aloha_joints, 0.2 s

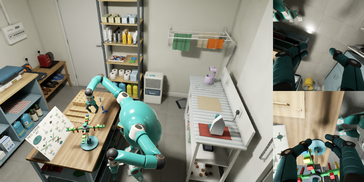R joints 130 83 -81 122 -61 95 88, 377 -213 1068, -1 -2 -100, -94 34 1, 34, tips 0 -26 145, 12 25 147, -12 25 147. L joints 133 129 -93 123 -72 104 103, 295 465 1042, 1 1 -100, 16 99 1, 59, tips 0 39 145, 12 -37 146, -12 -37 146. Torso joints 425. Base. Camera 322 1119 2201, -23 -78 -58, -96 29 -2
[2.320, 2.254, -1.622, 2.149, -1.252, 1.814, 1.802, 0.47, 0.000, 0.039, 0.145, 0.012, -0.037, 0.146, -0.012, -0.037, 0.146, 2.274, 1.457, -1.413, 2.136, -1.058, 1.653, 1.529, 0.27, 0.000, -0.026, 0.145, 0.012, 0.025, 0.147, -0.012, 0.025, 0.147, 0.425, 0.000, 0.000, 0.000]

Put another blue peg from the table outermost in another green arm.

[2.320, 2.253, -1.622, 2.149, -1.253, 1.815, 1.803, 0.47, 0.000, 0.039, 0.145, 0.012, -0.038, 0.146, -0.012, -0.038, 0.146, 2.212, 1.622, -1.414, 2.225, -1.095, 1.642, 1.462, 0.27, 0.000, -0.027, 0.145, 0.012, 0.025, 0.147, -0.012, 0.025, 0.147, 0.425, 0.000, 0.000, 0.000]
